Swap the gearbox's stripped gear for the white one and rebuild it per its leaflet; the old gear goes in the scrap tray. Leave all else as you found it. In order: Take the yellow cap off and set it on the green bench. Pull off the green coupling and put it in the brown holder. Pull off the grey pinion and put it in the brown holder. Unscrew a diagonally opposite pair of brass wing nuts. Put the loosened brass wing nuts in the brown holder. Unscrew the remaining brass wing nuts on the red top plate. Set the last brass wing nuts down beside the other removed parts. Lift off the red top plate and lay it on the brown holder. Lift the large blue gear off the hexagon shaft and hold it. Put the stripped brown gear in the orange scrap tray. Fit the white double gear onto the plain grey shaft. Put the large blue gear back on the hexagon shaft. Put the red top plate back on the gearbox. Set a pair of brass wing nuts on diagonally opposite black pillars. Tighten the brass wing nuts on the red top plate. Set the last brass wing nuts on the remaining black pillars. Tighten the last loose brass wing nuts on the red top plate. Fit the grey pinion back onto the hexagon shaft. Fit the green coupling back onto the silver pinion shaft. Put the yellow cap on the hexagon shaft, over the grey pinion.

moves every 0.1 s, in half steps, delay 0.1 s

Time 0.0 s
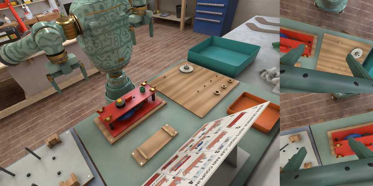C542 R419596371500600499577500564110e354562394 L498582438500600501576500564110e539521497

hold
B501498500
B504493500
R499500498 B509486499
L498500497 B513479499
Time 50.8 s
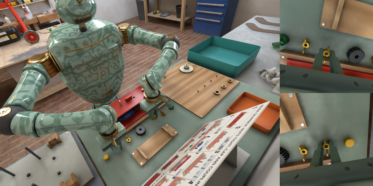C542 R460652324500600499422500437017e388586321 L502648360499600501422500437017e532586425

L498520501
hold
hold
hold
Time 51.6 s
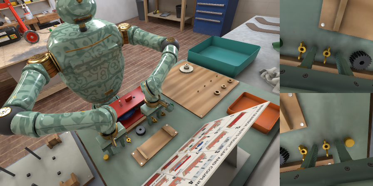C542 R460652324500600499422500437047e388586321 L502654360499600500422500437050e531589426

R501488502 L500488500
R500470500 L500472500
R501444502 L500446503
R501418504 L501418504
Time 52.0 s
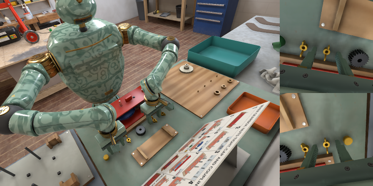C542 R460648324500600499422500437047e388584321 L502650360499600501422500437050e531588426

R503400510 L503402510
R504396519 L504398519
R510406537 L509404536
R515420561 L516418555
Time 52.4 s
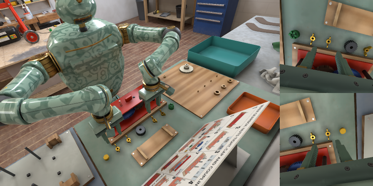C542 R461628327501600499422500437047e388574321 L503630363500600500422500437050e533576428

R520444582 L522442575
R524472594 L527470592
R527492602 L528490600
R526498604 L531500604
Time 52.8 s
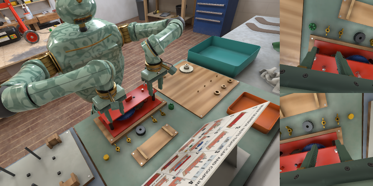C542 R465618345501600499422500437047e395568323 L508619379500600500422500437050e540569441

R526498604 L531502604
R526500604 L531500604
R524506598 L528500600
R521512584 L527502592
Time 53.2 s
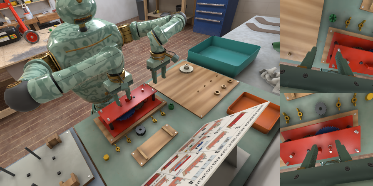C542 R471619367501600499422500437047e408568328 L514619400500600500422499437050e547570462

R513520559 L521502574
R506530528 L513500552
R500536507 L507500530
R500534500 L504500512
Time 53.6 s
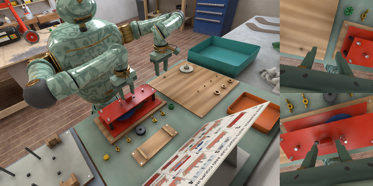C542 R474624377500600499422500437047e417571332 L518619414499600500422499437050e548571479

R498524501
R498510501
hold
hold
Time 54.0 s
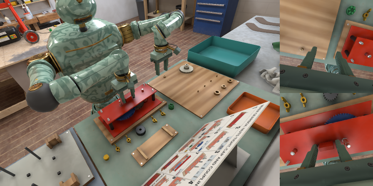C542 R474628377501600500422500437047e417574332 L519620415499600501422500437050e548571480

R500500500500500500479
hold
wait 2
R500492500
R500480500
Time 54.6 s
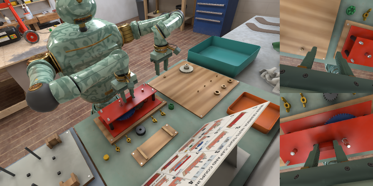C542 R474628377501600500422500437036e417574332 L518620415499600501422500437050e548571480

R500466500
R498458501
R498454501
R500456500 L498500501
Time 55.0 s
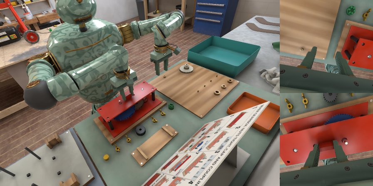C542 R474623377501600500422500437036e417571332 L519620415499600501422500437050e548571480

R509460486
R524468458
R541478431
R551488414
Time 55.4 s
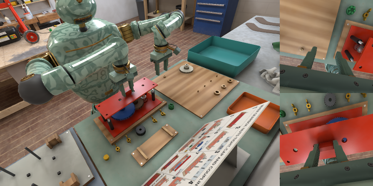C542 R476615373500600500422500437036e416566333 L518620415499600501422500437050e548571480

R558492406
R558496403
R558500403
R560506405
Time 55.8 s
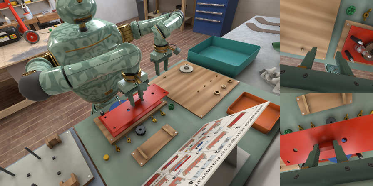C542 R488614353500600500422500437036e418564334 L518620415499600501422500437050e548571480

R554528414
R541560431
R528584453
R517594473
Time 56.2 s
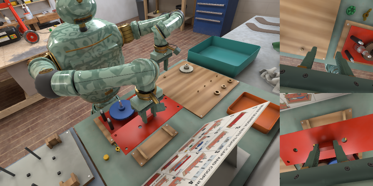C542 R498621336500600500422500437036e426568339 L519620415500600501422500437050e548571480

R508588487
R502570496
R500548500499500498500
R500532503
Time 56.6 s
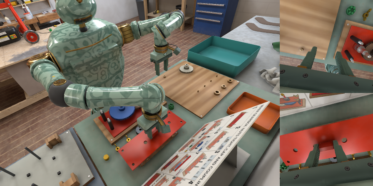C542 R501639331500600500422500437036e429579340 L519620415499600501422500437050e548571480

R498516504
R498504504
hold
hold
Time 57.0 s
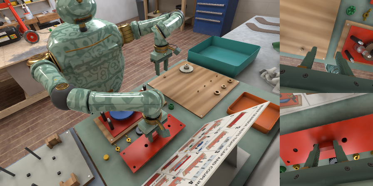C542 R501644331501600499422500437036e429582340 L519620415499600501422500437050e548571480

R498500501500500500514
hold
hold
R500498500
R500488500
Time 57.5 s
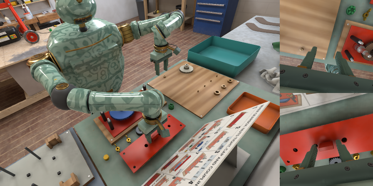C542 R501644331501600499422500437050e429582340 L518620415499600501422500437050e548571480

R498470501
R497444502
R493416507
R483404517
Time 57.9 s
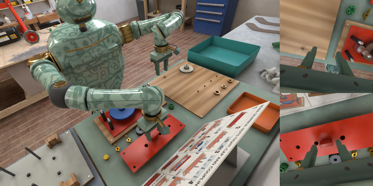C542 R501638331501600499422500437050e428579339 L518620415499600501422500437050e548571480

R467406533
R449428549
R435458564
R425482574e447492467
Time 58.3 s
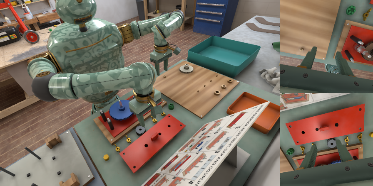C542 R495620338502600499422501437050e422567336 L518620415499600501422500437050e548571480

R422494579e452502471
R420498580e458506476
R420500580
R423506578
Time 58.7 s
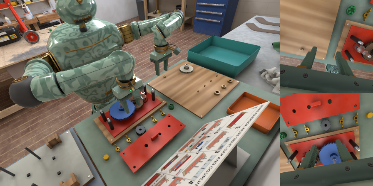C542 R479618354502600499422501437050e411566329 L518620415499600501422500437050e548572480

R428512572
R446528554
R471546528
R490556510
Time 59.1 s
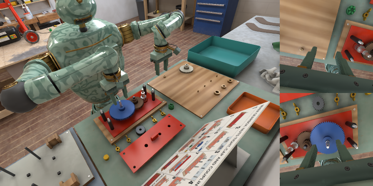C542 R465620368502600499422501437050e406569327 L518620415499600501422500437050e548571480

R498554504
R500546503
R498538501
R498526501
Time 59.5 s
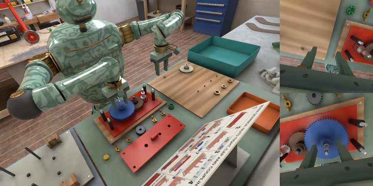C542 R464632369501600500422500437050e406576326 L518620415499600501422500437050e548571480

hold
hold
hold
R500498500500500500471
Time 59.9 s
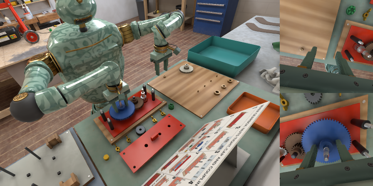C542 R464635369501600500422501437050e406578326 L518620415499600501422500437050e548571480

hold
hold
hold
R498494501
R498484501
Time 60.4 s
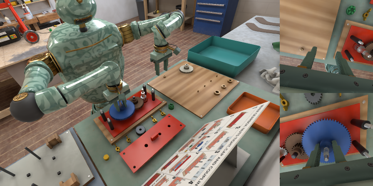C542 R464635369501600500422501437030e406578326 L518620415499600501422500437050e548571480

R498474501
R500470500
R500468500 L491498494499500498500
R500468500 L475498483494500495500
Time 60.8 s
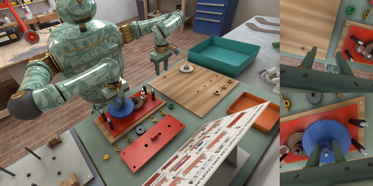C542 R464631369501600500422501437030e406575326 L518620415499600501422500437050e548571480

R498466501 L455498466487498489500
R498464501 L438498449481496481500
R500458500 L431498442475496476500
R499450498 L431498442472496476500
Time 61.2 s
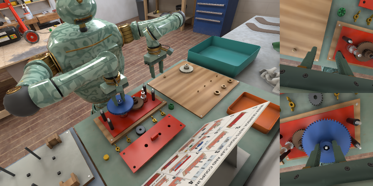C542 R464624369501600500422501437030e406571326 L510619408508599493423501436050e548570470

R483450487 L434496447471496477500
R455462466 L437496447470496475500
R428478446 L436496445470496475500
R415490433 L431496442470496475500
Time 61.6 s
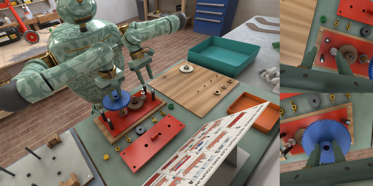C542 R460615366501600500422501437030e400565325 L497619396526593474426502433050e543566449

R415494433 L430506444474496477500e421460387
R418498438 L435522451476496480500e409454398
R431498449 L451540464482498486500e416462422
R451498464 L477552482490500493500e444478454
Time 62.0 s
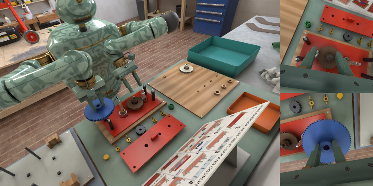C542 R443614352502600500422501437030e377566322 L483621384542580458428501431050e527558426

R473498480 L498556497e467496475
L504554502e480502482
R497498500 L501548502e484502485
L498538501e488506487
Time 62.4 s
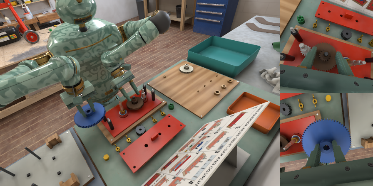C542 R436614347501600500422501437030e368566322 L480633382545577454428500430050e518556418

L500524503
L500510503
hold
hold
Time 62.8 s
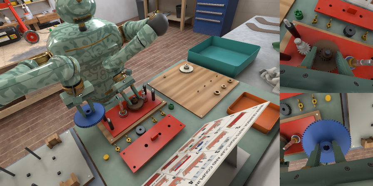C542 R436614347501600500422501437030e368566323 L480638382544577454428500431050e516557416

hold
L498500501500500500470
hold
hold
